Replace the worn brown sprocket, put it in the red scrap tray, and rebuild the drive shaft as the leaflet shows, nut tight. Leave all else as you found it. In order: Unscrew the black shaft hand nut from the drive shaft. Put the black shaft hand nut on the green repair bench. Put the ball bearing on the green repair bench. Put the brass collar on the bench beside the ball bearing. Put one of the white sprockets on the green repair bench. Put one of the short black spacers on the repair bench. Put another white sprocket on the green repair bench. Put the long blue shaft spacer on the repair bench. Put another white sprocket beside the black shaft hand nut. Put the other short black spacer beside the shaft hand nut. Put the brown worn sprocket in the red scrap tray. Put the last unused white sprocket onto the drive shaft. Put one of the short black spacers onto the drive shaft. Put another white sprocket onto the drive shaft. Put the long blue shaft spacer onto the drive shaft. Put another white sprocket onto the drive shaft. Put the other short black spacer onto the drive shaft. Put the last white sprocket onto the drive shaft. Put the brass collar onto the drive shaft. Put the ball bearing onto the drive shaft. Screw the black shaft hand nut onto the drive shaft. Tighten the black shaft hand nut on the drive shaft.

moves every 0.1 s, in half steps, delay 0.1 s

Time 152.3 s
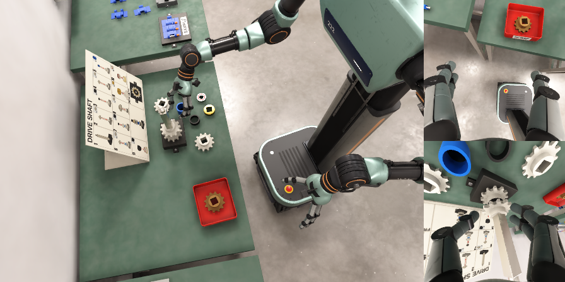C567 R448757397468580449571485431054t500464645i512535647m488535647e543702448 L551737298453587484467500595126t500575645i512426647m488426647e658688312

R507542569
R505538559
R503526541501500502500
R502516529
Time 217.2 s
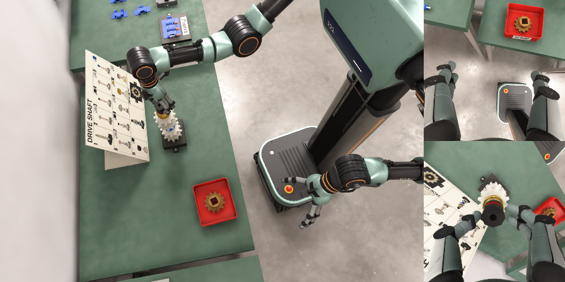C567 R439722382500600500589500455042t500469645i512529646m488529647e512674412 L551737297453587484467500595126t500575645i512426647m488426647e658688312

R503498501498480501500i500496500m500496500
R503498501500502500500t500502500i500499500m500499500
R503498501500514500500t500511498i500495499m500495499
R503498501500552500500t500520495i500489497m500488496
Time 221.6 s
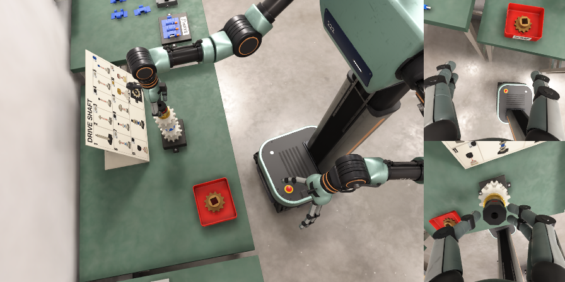C567 R439722381500600500494500600046t500467645i512531646m488530647e512674412 L551737297453587484467500595126t500575645i512426647m488426647e658688312

R502498503500384500500
R501498502501384502500
R503498501500386500500
R503498501500386500500
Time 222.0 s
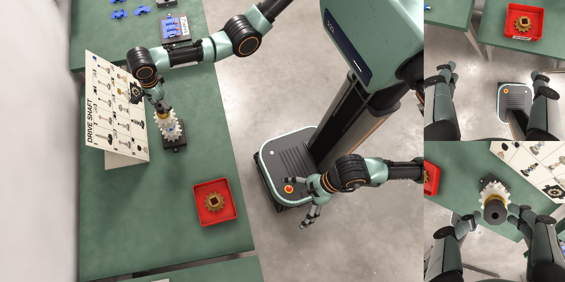C567 R439722382500600500421500562047t500468646i512531646m488531647e512675412 L551737297453587484467500595126t500575645i512426647m488426647e658688312

R501498502500386500500
R501498502500384500500
R502498503500382500500
R502498503498382501500
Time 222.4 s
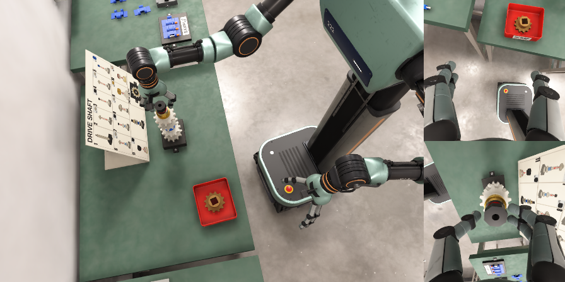C567 R439722381500600500401500484047t500468646i512531646m488531647e512674412 L551737297453587484467500595126t500575645i512426647m488426647e658688312

R501498502500384500500
R501498502500386500500
R503498501500386500500
R504498502500382500500
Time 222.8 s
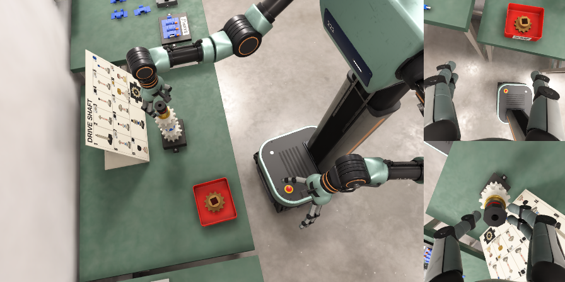C567 R439722381500600500446500416047t500468646i512531646m488531647e512674412 L551737297453587484467500595126t500575645i512426647m488426647e658688312

R503498501500382500500
R501498502500384500500
R501498502498386501500
R501498502498384501500
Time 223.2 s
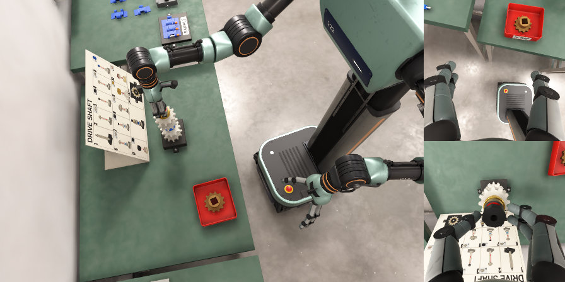C567 R439722381500600500527500404047t500468646i512531646m488531647e512674412 L551737297453587484467500595126t500575645i512426647m488426647e658688312

R502498503501384502500t500505500i500496500m500496500
R502498503501382502500m500495500
R503498501500390500500t500506500i500495500
R503498501500432500500t500500499i500495500m500495500
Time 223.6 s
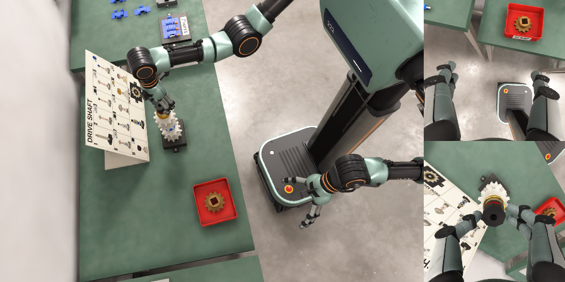C567 R439722382500600500589500455042t500470646i512529646m488529647e512675412 L551737297453587484467500595126t500575645i512426647m488426647e658688312

R503498501500480500500t500500499i500496500m500496500
R504498500500502500500t500504499i500499500m500499500
R504496500500514500500t500511498i500496499m500495499
R503496501500548500500t500519495i500491497m500490497
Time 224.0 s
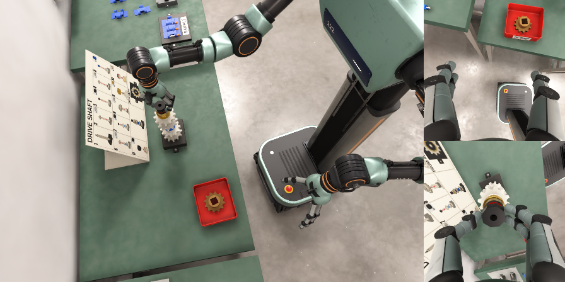C567 R439722382500600500598500482038t500470645i512525646m488524647e512675412 L551737298453587484467500595126t500575645i512426647m488426647e658688312

R503498501500584500500t500522493i500488496m500487496
R504498500500604500500t500519494i500490497m500488496
R504498500500610500500
R504498500500610500500t500517495i500491498m500489497
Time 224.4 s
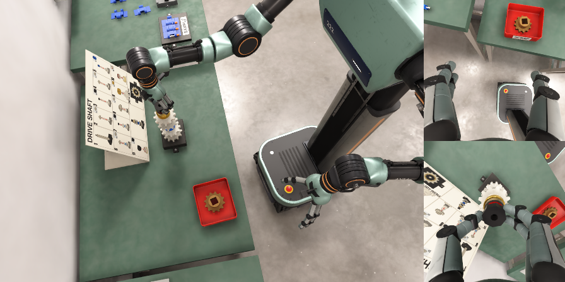C567 R439722382500600500578500437034t500473645i512523646m488524646e512675412 L551737298453587484467500595126t500575645i512426647m488426647e658688312

R504496500498610501500t500516495i500492498
R503496501498610501500m500490497
R504498502500608500500t500515496
R504498502500608500500t500514496i500493498
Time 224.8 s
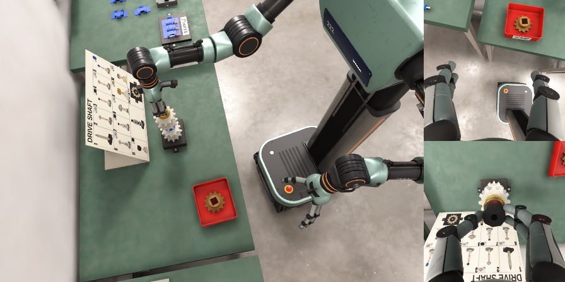C567 R439722382499600500510500400034t500473645i512523646m488524646e512675412 L551737298453587484467500595126t500575645i512426647m488426647e658688312

R503498501500608500500t500510497i500495499m500493498
R503498501499610498500t500511497i500494499m500492498
R504496502499608498500t500512497i500493499m500491498
R504498502500608500500t500511498i500494499
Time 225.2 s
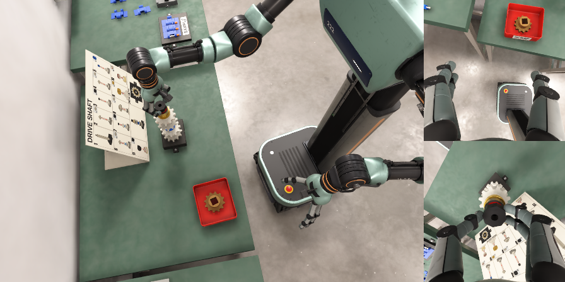C567 R439722382500600500437500422034t500473645i512524646m488525646e512674412 L551737297453587484467500595126t500575645i512426647m488426647e658687312

R504498502500608500500t500511497i500492498m500490497
R504498502500606500500t500509497i500493498
R504498502500608500500t500508498m500491498
R504498502500610500500t500509497
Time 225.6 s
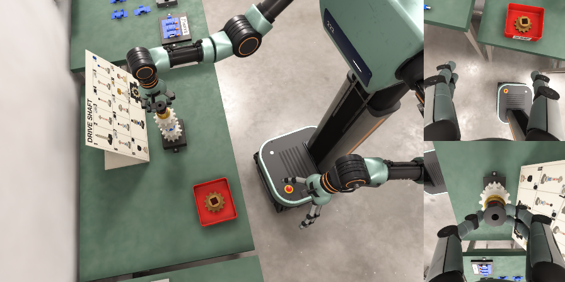C567 R439722381500600500401500488034t500474646i512525646m488526646e512675412 L551737297453587484467500595126t500575645i512426647m488426647e658688312

R504498502500608500500t500510497i500492498m500490497
R504498502500608500500
R505498504500606500500m500489497
R505498504499608498500
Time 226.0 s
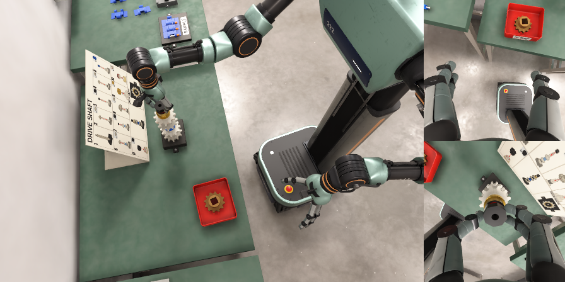C567 R439722381499600500421500561034t500474645i512525646m488526646e512675412 L551737297453587484467500595126t500575645i512426647m488426647e658687312

R505498504499610498500
R505498504500608500500
R507498503500610500500
R507498503500608500500t500512497i500492498
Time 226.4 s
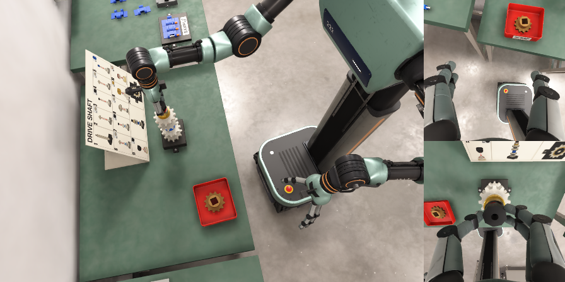C567 R439722381500600500487500599034t500473646i512524646m488525646e512675412 L551737297453587484467500595126t500575645i512426647m488426647e658687312

R507498503499606498500
R506498501499608498500
R506498501500600500500t500513496m500491498
R507498500500564500500
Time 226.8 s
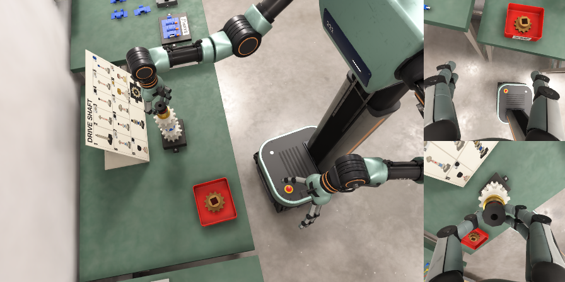C567 R439722382500600500561500580034t500473646i512524646m488524646e512675413 L551737298453587484467500595126t500575645i512426647m488426647e658687312

R507498500500526500500
hold
Rt500512497i500494499m500492498
R503496501500500500500
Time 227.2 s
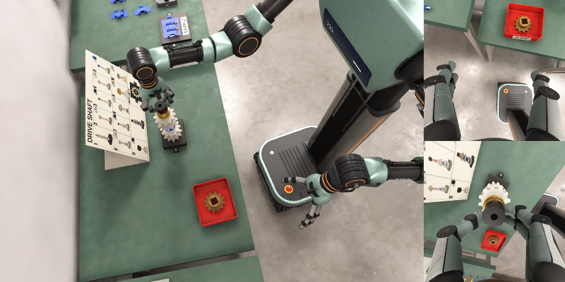C567 R439722382499600500581500559034t500473646i512523646m488524646e512675412 L551737298453587484467500595126t500575645i512426647m488426647e658687312

hold
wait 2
R503498501500500500500
hold
hold
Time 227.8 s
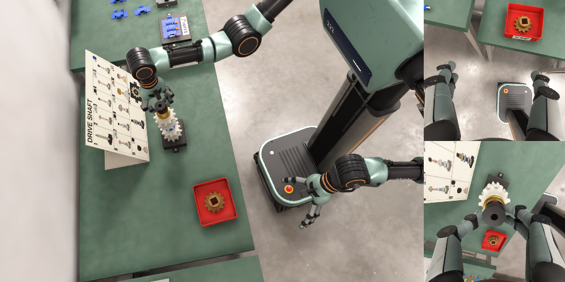C567 R439722382500600500582500558034t500473646i512524646m488524646e512674412 L551737298453587484467500595126t500575645i512426647m488426647e658687312

hold
hold
R506498501500496500500t500506498i500497499m500496499
R507498500500492500500t500499500i500501500m500501500
R507498500499490498500t500498500i500502500m500502500
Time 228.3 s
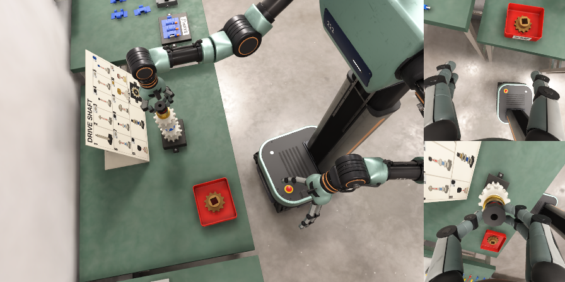C567 R439722382499600501580500559035t500472646i512524646m488524646e512674412 L551737297453587484467500595126t500575645i512426647m488426647e658688312

R504498500499484498500t500498500i500503500m500503500
R504498502500448500500t500497500i500504500m500504500
R502498503498410501500t500496500i500506500m500505500
R501498502498390501500t500498500
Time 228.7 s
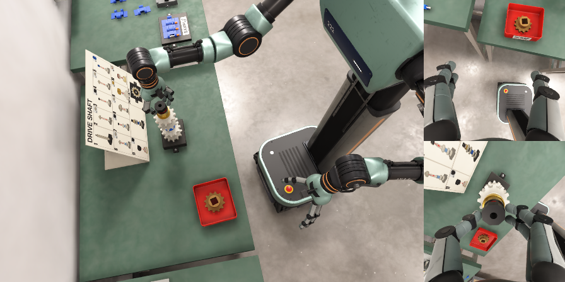C567 R439722381500600500562500579042t500469646i512527646m488528646e512674412 L551737297453587484467500595126t500575645i512426647m488426647e658688312

R501498502501386502500m500503500
R501498502501384502500
R501498502500384500500
R501498502500384500500
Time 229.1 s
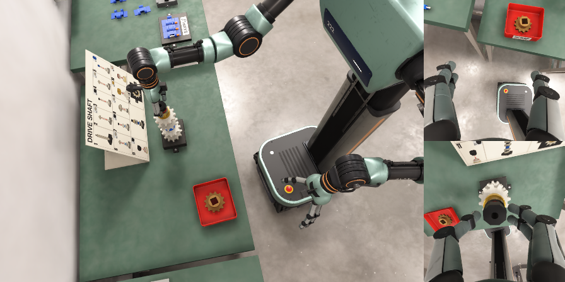C567 R439722381500600500484500599047t500467646i512531646m488531646e512675412 L551737297453587484467500595126t500575645i512426647m488426647e658688312

R501496502500382500500
R504498502500386500500
R502498503500384500500
R502498503500382500500
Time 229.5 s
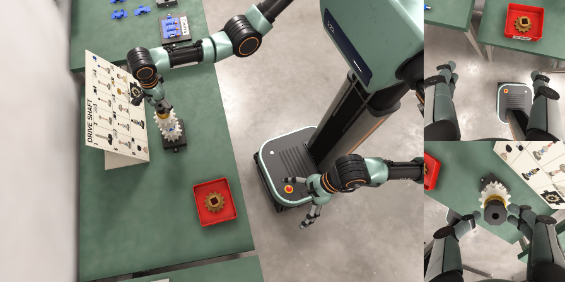C567 R439722382500600500416500554047t500467646i512531646m488531646e512675412 L551737297453587484467500595126t500575645i512426647m488426647e658688312

R501496502500382500500
R503498501500386500500
R503498501500384500500
R501498502500384500500
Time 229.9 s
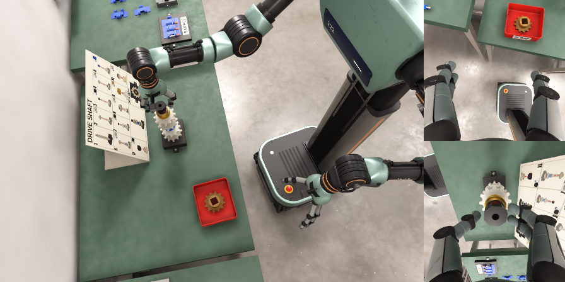C567 R439722382500600500404500473047t500467646i512531646m488531646e512675412 L551737297453587484467500595126t500575645i512426647m488426647e658688312

R501498502500386500500
R501498502500386500500
R502498503500384500500
R502498503500384500500
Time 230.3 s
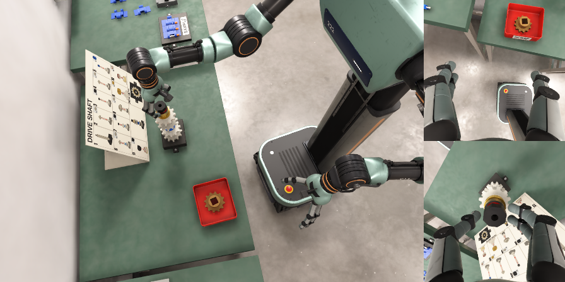C567 R439722381500600500456500410047t500467646i512531646m488531646e512674412 L551737297453587484467500595126t500575645i512426647m488426647e658688312

R504498502500386500500
R503498501500384500500
R503498501500384500500
R501498502500382500500
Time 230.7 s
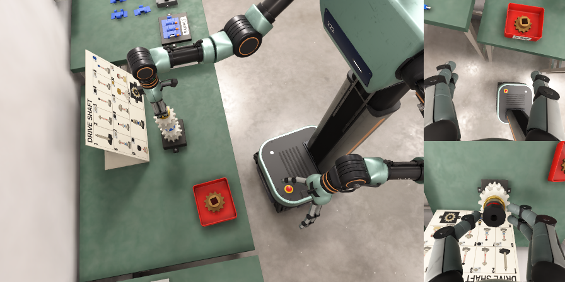C567 R439722382500600500536500407047t500467646i512531646m488531646e512675412 L551737297453587484467500595126t500575645i512426647m488426647e658688312

R501498502500382500500t500505499i500496500m500496500
R501498502500382500500t500506499i500495500m500495500
R501498502498394501500t500506500
R503498501498434501500t500499500i500495500m500495500
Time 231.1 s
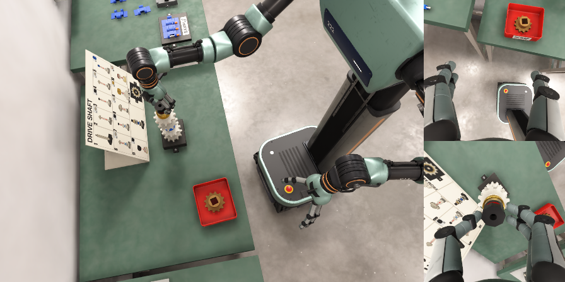C567 R439722382500600500594500465041t500470645i512528646m488528646e512674412 L551737297453587484467500595126t500575645i512426647m488426647e658688312

R503498501500480500500t500501500i500499500m500499500
R504498500500502500500t500506498i500497499m500497499
R503498501500514500500t500514496i500493498m500493498
R503498501500550500500t500520493i500488496m500487496
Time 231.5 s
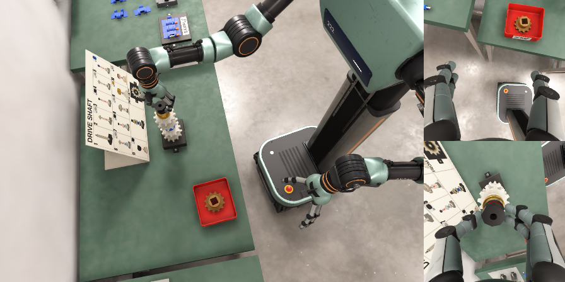C567 R439722382500600500598500480037t500471645i512525646m488525646e512675412 L551737297453587484467500595126t500575645i512426647m488426647e658688312

R504498502500590500500t500519494i500488497
R506496501500612500500t500519494i500488497m500488497
R506496501500618500500t500518495
R506496501500618500500m500489497
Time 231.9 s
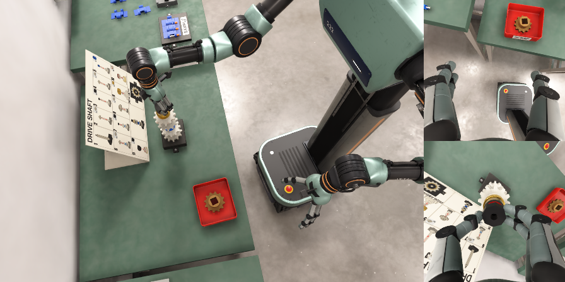C567 R439722381500600500568500426033t500473645i512523646m488523646e512675412 L551737297453587484467500595126t500575645i512426647m488426647e658687312

R506498501500618500500t500517495i500489497m500490497
R506498501500620500500t500516495i500490497
R506498501499620498500t500515496m500491498
R506498501499618498500t500514496i500491498
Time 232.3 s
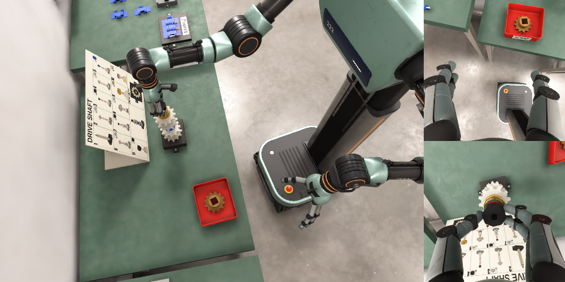C567 R439722382500600500490500400033t500473645i512523646m488523646e512675412 L551737298453587484467500595126t500575645i512426647m488426647e658687312

R506498501500616500500
R506498501500618500500t500513496
R506498501500620500500m500491497
R506498501500618500500t500512497i500491498
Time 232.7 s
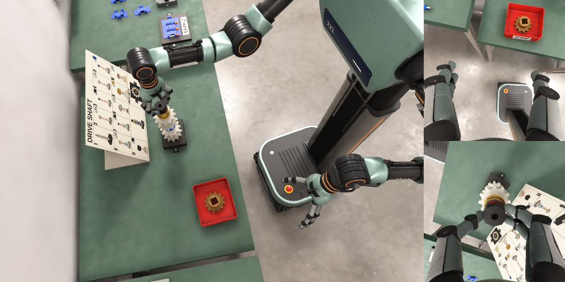C567 R439722382500600500420500440033t500474645i512524646m488524646e512675412 L551737298453587484467500595126t500575645i512426647m488426647e658687312

R506498501500618500500t500511497
R506498501499618498500m500491498
R504498500499620498500
R504498500500620500500t500510497
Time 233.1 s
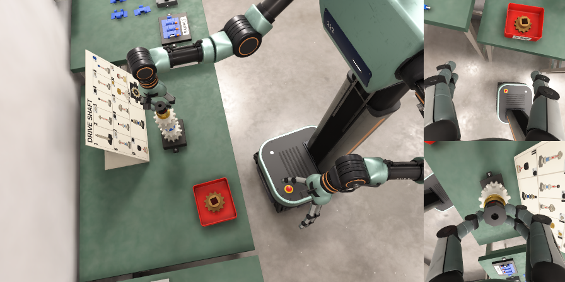C567 R439722382500600500402500520033t500474645i512525646m488524646e512675412 L551737297453587484467500595126t500575645i512426647m488426647e658688312

R506498501500618500500
R504498502500616500500
R504498502499618498500
R506498501500618500500
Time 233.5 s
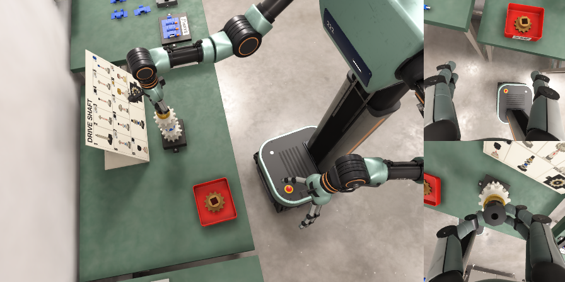C567 R439722382500600500449500586033t500474645i512525646m488524646e512675412 L551737297453587484467500595126t500575645i512426647m488426647e658688312

R506498501500618500500
R504498502498616501500
R504498502497618499500
R506498501499618498500i500492498m500493498
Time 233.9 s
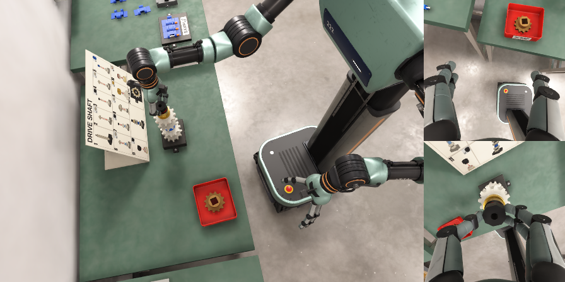C567 R439722382499600500530500595033t500473645i512524646m488523646e512675412 L551737297453587484467500595126t500575645i512426647m488426647e658687312

R506498501499608498500
R506498501500572500500
R506498501500528500500
hold
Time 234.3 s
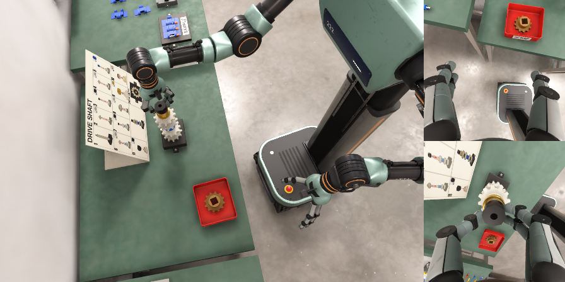C567 R439723382500600500580500560034t500473645i512524646m488523646e512675413 L551737297453587484467500595126t500575645i512426647m488426647e658687312

hold
R504498502
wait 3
R504498502500498500500t500510497i500494498m500494498
R506498501500494500500t500504499i500497499m500498499
R506498501500492500500t500499500i500501500m500501500
